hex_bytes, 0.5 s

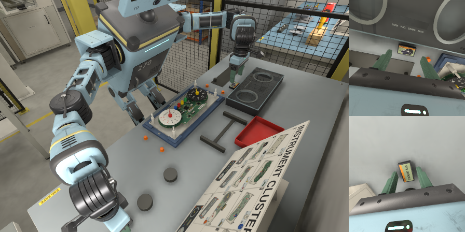R -193 586 176, 1 100 0, -76 0 66, 50. L 282 545 837, 0 100 0, -65 -1 -76, 76. Base. Camera 596, -4 69 72, 100 6 0

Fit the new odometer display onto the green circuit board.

7FB80384B8008008008BB7F07FF61D8008008004E2800800800
